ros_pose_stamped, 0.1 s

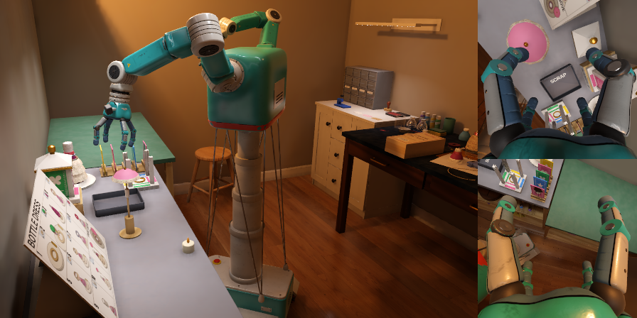R 309 -189 464, 49 48 -73, 35 -87 -34, 126, tips 0 -73 123, 72 0 123, 0 72 123, -72 0 123. L 258 613 291, 9 23 -97, 48 84 24, 99, tips 0 57 123, 56 0 123, 0 -56 123, -56 0 123. Base. Camera -464 1602 664, 28 -90 -34, -95 -31 1
right_pose: {position: {x: 0.3092, y: -0.1886, z: 0.4644}, orientation: {x: -0.923, y: -0.120, z: -0.292, w: 0.221}}
right_gripper: {position: 0.1261}
right_thumb: {thumb_x: 0.0000, thumb_y: -0.0725, thumb_z: 0.1232}
right_index: {index_x: 0.0724, index_y: 0.0000, index_z: 0.1233}
right_middle: {middle_x: 0.0000, middle_y: 0.0724, middle_z: 0.1233}
right_ring: {ring_x: -0.0724, ring_y: 0.0000, ring_z: 0.1233}
left_pose: {position: {x: 0.2584, y: 0.6127, z: 0.2915}, orientation: {x: 0.252, y: 0.960, z: 0.123, w: 0.016}}
left_gripper: {position: 0.0993}
left_thumb: {thumb_x: 0.0000, thumb_y: 0.0565, thumb_z: 0.1233}
left_index: {index_x: 0.0564, index_y: 0.0000, index_z: 0.1233}
left_middle: {middle_x: 0.0000, middle_y: -0.0562, middle_z: 0.1232}
left_ring: {ring_x: -0.0562, ring_y: 0.0000, ring_z: 0.1230}
base: {forward: 0.0000, left: 0.0000, turn_left: 0.000}

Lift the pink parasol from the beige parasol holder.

right_pose: {position: {x: 0.3089, y: -0.1883, z: 0.4646}, orientation: {x: -0.923, y: -0.120, z: -0.292, w: 0.221}}
left_pose: {position: {x: 0.2223, y: 0.6362, z: 0.2815}, orientation: {x: 0.090, y: 0.994, z: 0.053, w: -0.002}}
left_gripper: {position: 0.0997}
left_thumb: {thumb_x: 0.0000, thumb_y: 0.0565, thumb_z: 0.1232}
left_index: {index_x: 0.0567, index_y: 0.0000, index_z: 0.1233}
left_middle: {middle_x: 0.0000, middle_y: -0.0565, middle_z: 0.1231}
left_ring: {ring_x: -0.0565, ring_y: 0.0000, ring_z: 0.1230}
base: {forward: 0.0002, left: 0.0000, turn_left: 0.000}
